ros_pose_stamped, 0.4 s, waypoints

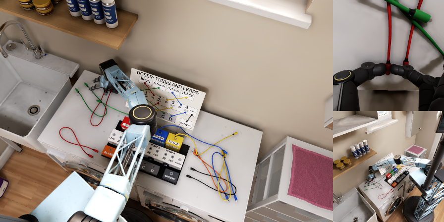R 668 643 4, 1 15 -99, -46 88 13, 5, tips 0 -16 157, 30 119 161, 0 12 159, -30 119 162. Base. Camera 169 -161 1401, 39 28 -88, 64 -76 5
pose: {position: {x: 0.6684, y: 0.6426, z: 0.0045}, orientation: {x: -0.234, y: 0.969, z: 0.073, w: 0.025}}
gripper: {position: 0.0048}
thumb: {thumb_x: 0.0000, thumb_y: -0.0160, thumb_z: 0.1567}
index: {index_x: 0.0303, index_y: 0.1193, index_z: 0.1612}
middle: {middle_x: 0.0000, middle_y: 0.0121, middle_z: 0.1590}
ring: {ring_x: -0.0303, ring_y: 0.1192, ring_z: 0.1615}
base: {forward: 0.0000, left: 0.0000, turn_left: 0.000}

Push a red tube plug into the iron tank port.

pose: {position: {x: 0.6677, y: 0.6425, z: 0.0098}, orientation: {x: -0.234, y: 0.969, z: 0.071, w: 0.024}}
gripper: {position: 0.0000}
thumb: {thumb_x: 0.0000, thumb_y: -0.0130, thumb_z: 0.1561}
index: {index_x: 0.0303, index_y: 0.1162, index_z: 0.1632}
middle: {middle_x: 0.0000, middle_y: 0.0090, middle_z: 0.1581}
ring: {ring_x: -0.0303, ring_y: 0.1172, ring_z: 0.1636}
base: {forward: 0.0001, left: 0.0000, turn_left: 0.000}
